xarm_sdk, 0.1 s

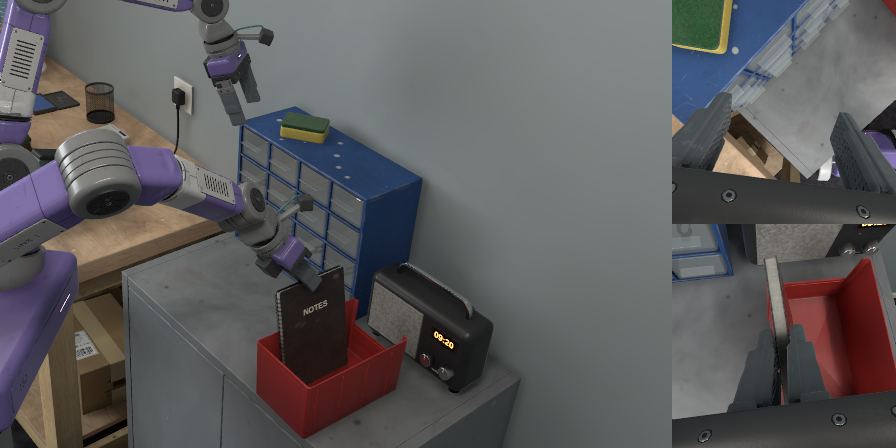R 583 137 1112, 56 28 -78, 67 -71 22, 13. L 417 445 1293, 36 4 -93, -17 -98 -11, 84. Camera 596 -1124 2013, 2 85 -53, 99 4 10
right.set_servo_cartesian([582.5, 137.3, 1111.7, 164.1, -35.7, 52.6])
right.set_gripper_position(113)
left.set_servo_cartesian([417.4, 445.2, 1293.1, -173.4, -20.0, -12.1])
left.set_gripper_position(759)

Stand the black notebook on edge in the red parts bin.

right.set_servo_cartesian([583.1, 136.3, 1107.7, 164.7, -35.9, 52.3])
right.set_gripper_position(0)
left.set_servo_cartesian([416.7, 445.5, 1293.5, -173.5, -20.0, -12.1])
